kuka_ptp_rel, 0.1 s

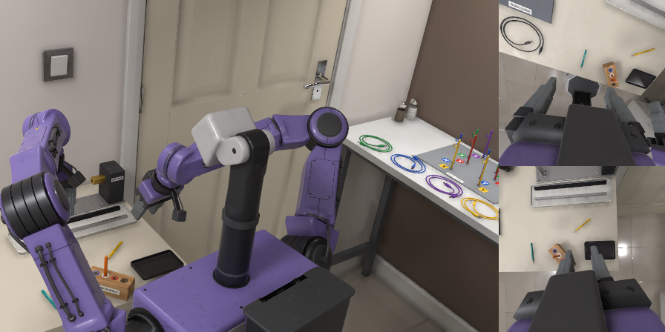R joints 152 39 53 127 -57 -76 98, 459 -126 196, 51 -1 -86, -1 -100 1, 34. L joints 152 13 38 86 2 -94 65, 502 106 241, 0 0 -100, 0 -100 0, 94. Torso joints 631. Camera -627 780 1135, 57 -66 -49, -70 -70 13

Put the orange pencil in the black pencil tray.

R: PTP_REL {A1 -0.77, A2 -5.19, A3 -0.05, A4 1.73, A5 -6.90, A6 2.12, A7 8.58}
